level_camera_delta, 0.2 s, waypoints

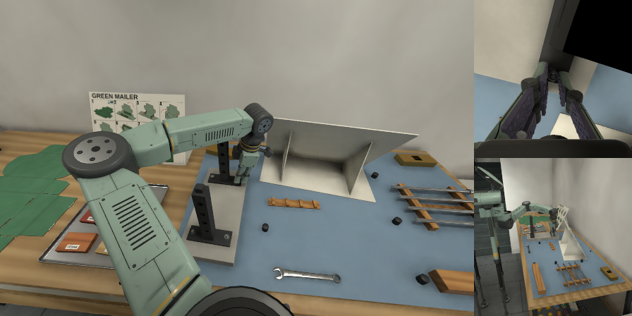R 12 488 455, -18 98 3, -13 -6 99, 13. Base. Camera 558, 0 66 75, 100 0 0

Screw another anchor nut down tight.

R500500500490550502499 B500500500
